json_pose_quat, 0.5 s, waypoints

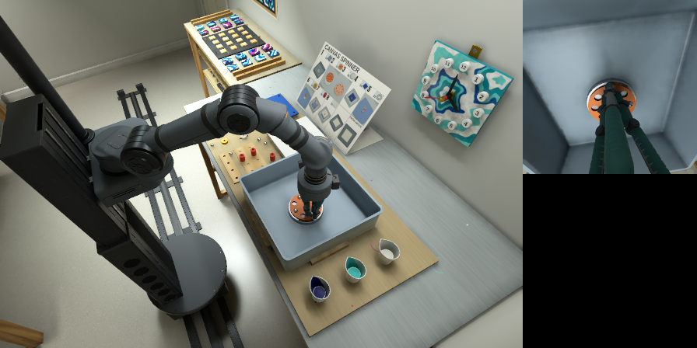R 542 -335 873, 0 0 -100, -81 -59 0, 15. Base. Camera 228 -768 1737, 21 60 -77, 90 -43 -9
{"arm": {"position": [0.542, -0.335, 0.873], "rotation": [0.000, -0.892, 0.453, -0.001], "gripper": 0.015}, "base": [0.000, 0.000, 0.000]}

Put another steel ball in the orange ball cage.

{"arm": {"gripper": 0.030}}
